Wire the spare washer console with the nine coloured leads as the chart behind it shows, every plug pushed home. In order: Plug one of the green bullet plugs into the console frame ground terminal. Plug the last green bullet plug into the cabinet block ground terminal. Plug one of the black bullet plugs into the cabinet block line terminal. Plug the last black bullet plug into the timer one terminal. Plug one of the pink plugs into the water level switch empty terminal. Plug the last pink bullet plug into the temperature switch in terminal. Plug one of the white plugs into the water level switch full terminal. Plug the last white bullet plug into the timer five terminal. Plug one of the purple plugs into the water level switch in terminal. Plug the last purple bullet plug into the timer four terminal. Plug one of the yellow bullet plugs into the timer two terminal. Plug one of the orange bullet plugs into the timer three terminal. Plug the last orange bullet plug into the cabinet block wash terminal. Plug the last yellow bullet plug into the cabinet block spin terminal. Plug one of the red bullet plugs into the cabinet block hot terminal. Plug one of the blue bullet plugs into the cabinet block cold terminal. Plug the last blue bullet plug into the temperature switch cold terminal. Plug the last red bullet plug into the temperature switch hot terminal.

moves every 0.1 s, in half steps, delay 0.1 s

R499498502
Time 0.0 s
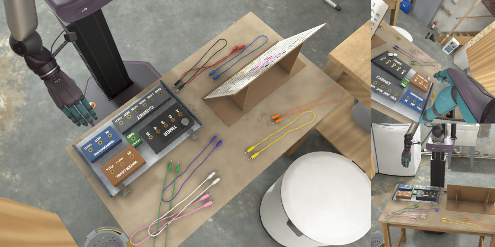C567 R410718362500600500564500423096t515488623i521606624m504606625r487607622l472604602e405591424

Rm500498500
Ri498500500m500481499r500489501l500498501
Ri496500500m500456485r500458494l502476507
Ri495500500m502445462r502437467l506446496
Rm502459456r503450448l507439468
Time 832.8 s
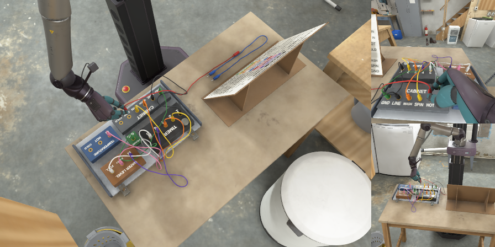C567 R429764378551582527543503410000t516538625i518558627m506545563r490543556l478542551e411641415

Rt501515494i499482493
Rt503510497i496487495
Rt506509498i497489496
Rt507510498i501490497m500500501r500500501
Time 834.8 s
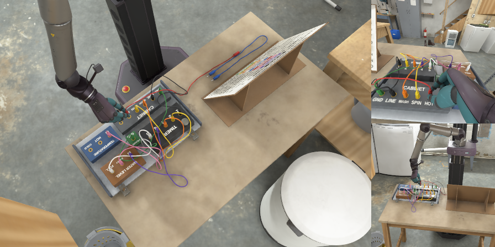C567 R430770377548586519543496410000t514536625i516558627m507544566r490542559l478540553e408646415

R500504503
R500504503
hold
hold
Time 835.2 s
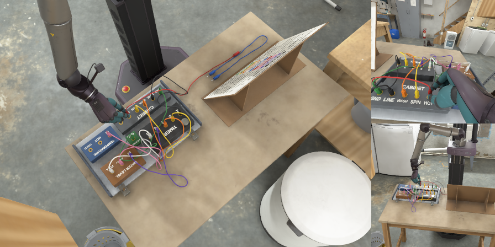C567 R430771377548586517542494410000t514536625i516558627m507544568r490541560l479540554e407646415

hold
R502502501t501509498i501490497
R503502500t501510497m500500499r499500499l500500499
Ri501489497m500500498r499501498l500501499
Rt501511496i501489496l500501498
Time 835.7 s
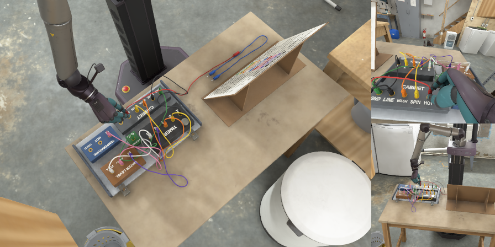C567 R430771377548586517542494410000t514536625i516558627m507544567r490541560l479540554e407646415

R501502506i501488496m500501498r500501498e492502504
R500502507m500501498
Rl500500499
hold
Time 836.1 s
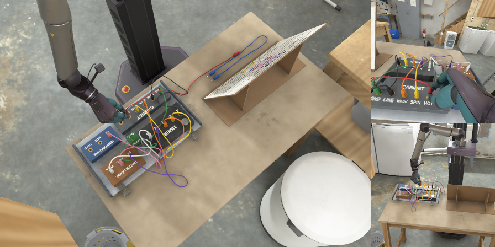C567 R430771377548586516542494410000t514537624i516558627m507545565r490542558l478541552e406646416

hold
hold
R502502501
hold
hold
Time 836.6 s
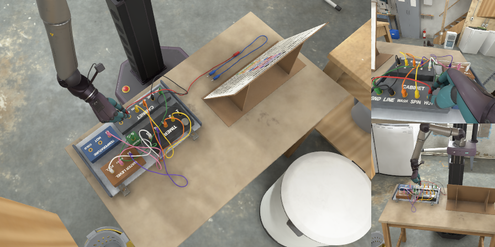C567 R430771378548586516542494410000t514537624i516558627m507545564r490542557l478541552e406646416

hold
hold
R502502504
hold
hold
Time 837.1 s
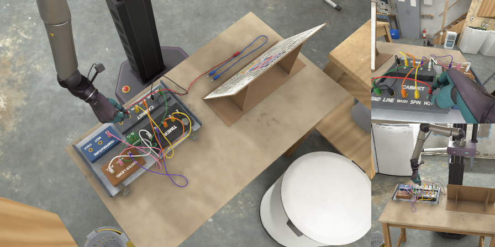C567 R430771377548586516542494410000t514537624i516558627m507545564r490542557l478541552e406646416

R499502502
R496502502
R496502502
hold
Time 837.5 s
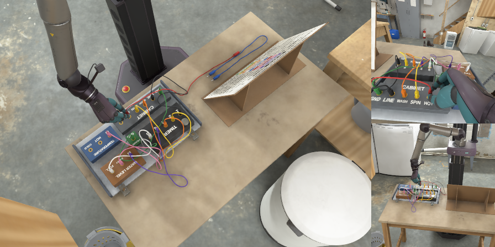C567 R430771377548586516542494410000t514537624i516558627m507545564r490542557l478541552e406647416

hold
R502502504
hold
hold
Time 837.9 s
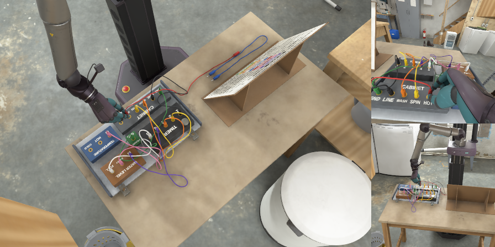C567 R429771377548586516542494410000t514537624i516558627m507545564r490542557l478541552e406647416

hold
R500494503
R500490503
R500488503
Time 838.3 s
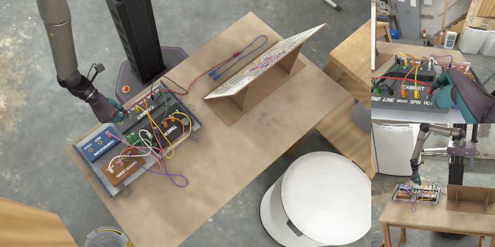C567 R430771377548586516542494410000t514537624i516558627m507545564r490542557l478541552e406646416

Rt501508498i502491497
Rt501507499m500499501r500500501l501500501
Rm500499502r500499502l501500502
Rt501508498i501492498m500499503l501499502
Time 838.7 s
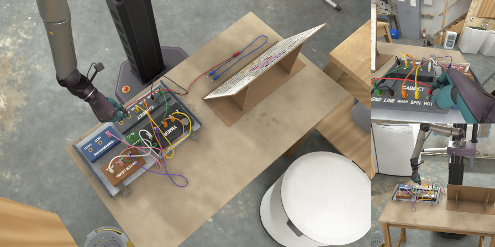C567 R430769377548586517542494410000t514536625i516558627m507545564r490542557l478541552e406645416

Rr500499502
R502500501504500498500
R503504500513500495500
R503506500517500493500
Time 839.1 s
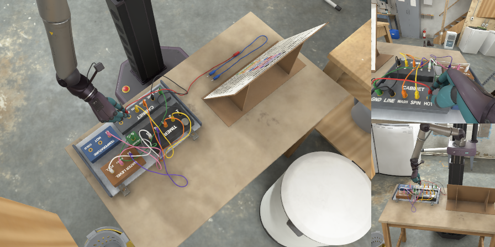C567 R430769377548586517542494410000t513536625i516558627m507544567r490541560l479540554e407645416

R503506500
R502506501
hold
R500502503
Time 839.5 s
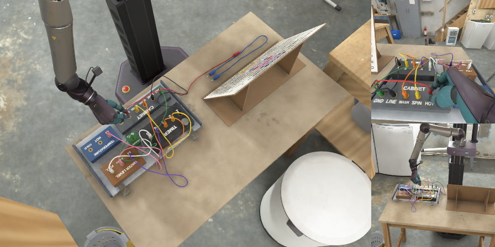C567 R430770377550583524542500409000t513536625i516558627m507544567r490541560l479540554e408648414

hold
hold
hold
R500502503t502509497i501491497
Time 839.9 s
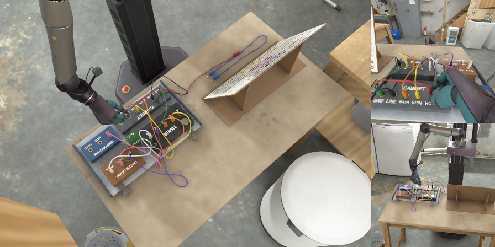C567 R430771377551583524542500409000t514536625i516558627m507544567r490541560l479540554e408648414

Rt502510497i501490497r500501499
Rm500500499l500501499
R502502501t501511497i501489497m500501498r500501498
Rm500500497r500501498l500501498
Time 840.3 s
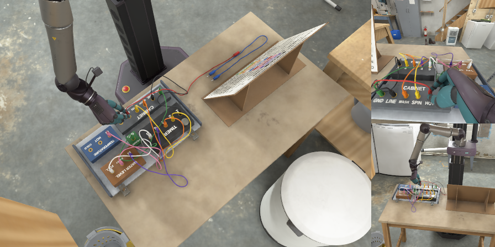C567 R430771377551583524542500409000t514536625i516558627m507544567r490542559l479540554e408648414

Rm500501498r500501498
Rm500500498
hold
hold
hold
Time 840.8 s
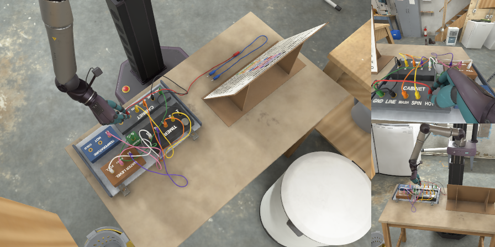C567 R430771377551583524542500409000t514537625i516558627m507545564r490543557l478541552e409648414

R502502501
hold
hold
R501502506
R499502509
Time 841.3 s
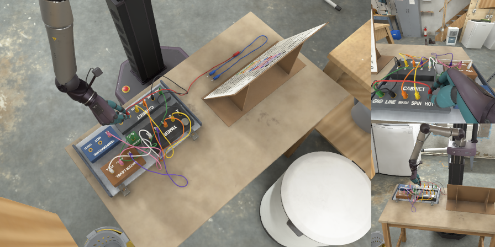C567 R430771377551583524542500409000t514537625i516558627m507545564r490543557l478541552e409648414

hold
hold
R502502504
R502502501
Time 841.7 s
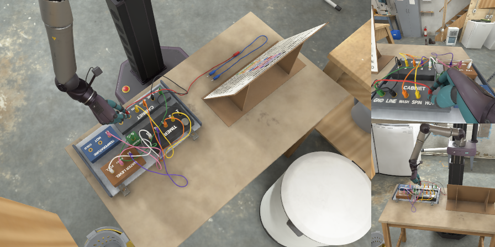C567 R430771377551583523542500409000t514537625i516558627m507545564r490543557l478541552e408648414

hold
hold
hold
R502502504
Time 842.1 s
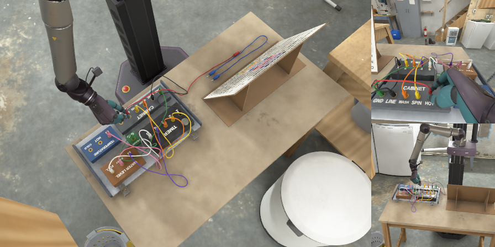C567 R430771377551583524542500409000t514537625i516558627m507545564r490543557l478541552e408648414

R504502505
hold
hold
R499502502
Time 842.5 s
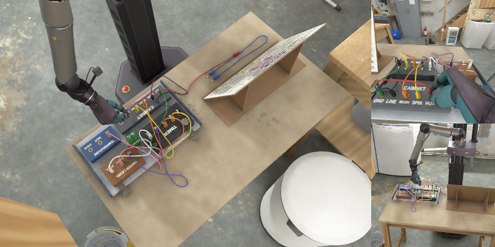C567 R430771377551583524542500409000t514537625i516558627m507545564r490543557l478541552e409648414

R497502500
hold
hold
hold
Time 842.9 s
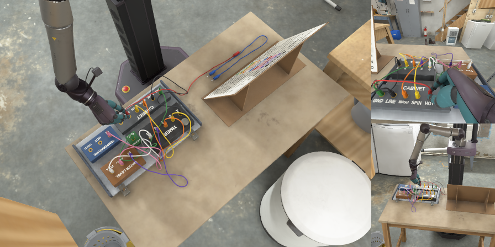C567 R430771377551583524542500409000t514537625i516558627m507545564r490543557l478541552e409648414

R502502504
hold
hold
hold
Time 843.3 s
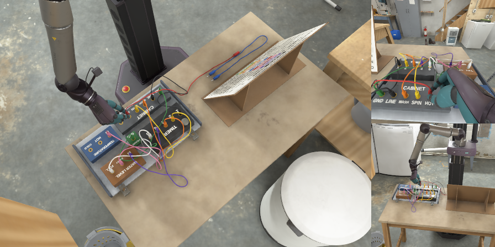C567 R430771377551583524542500409000t514537625i516558627m507545564r490543557l478541552e409648414

R502496504
R502490504
hold
Rt501509497i501491497m500500501
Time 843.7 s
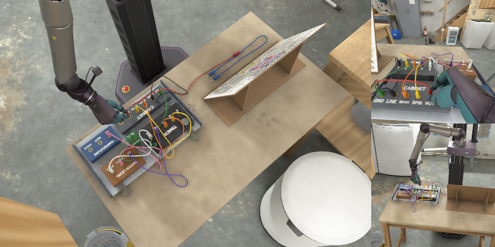C567 R430770377551583524542500409000t513537625i516558627m507545564r490543557l478541552e409648414

R500496503t501507498m500500502r500499501l500500501
Rm500500503r500499502l500499502
Ri501492498
Rm500499502r500499502l501499502
